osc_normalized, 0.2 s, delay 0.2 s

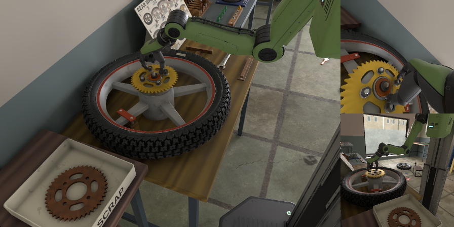R 556 -287 177, -3 -11 -99, 97 -23 0, 30, tips 21 18 124, 16 83 126, 6 44 74, -10 40 66. Base. Camera 288 534 777, 19 -69 -70, -98 -20 -6

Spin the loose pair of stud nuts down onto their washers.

[-0.048, 0.011, -0.002, -0.001, 0.003, -0.001, 0.36, -0.013, -0.017, -0.003, 0.001, -0.019, 0.000, 0.000, 0.000, 0.000, 0.000, 0.000, 0.000, -0.001, 0.000, -0.002]
